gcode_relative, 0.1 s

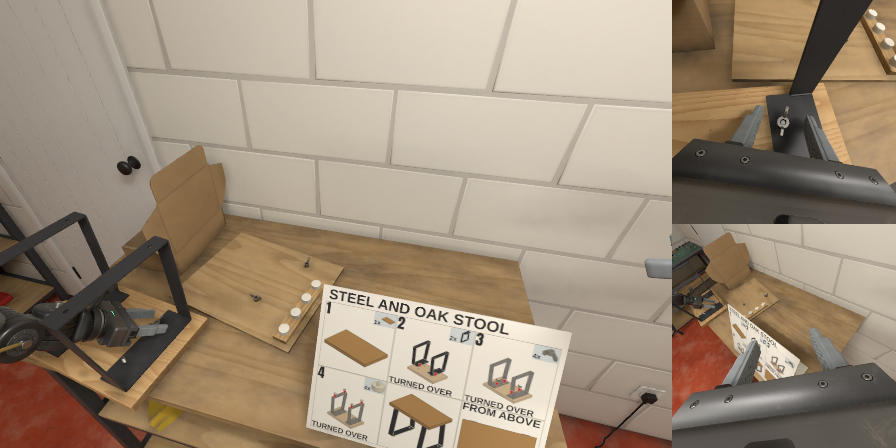R 482 -318 471, 58 58 -57, 71 -70 0, 70. L 545 545 50, 63 -38 -68, -52 -86 0, 56. Base. Camera 136 16 727, 78 14 -60, 18 -98 0

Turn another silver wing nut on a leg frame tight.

T2 G91 G1 X-4.2 Y3.4 Z3.2 A-0.8 B-1.2 C0.0 S56.1
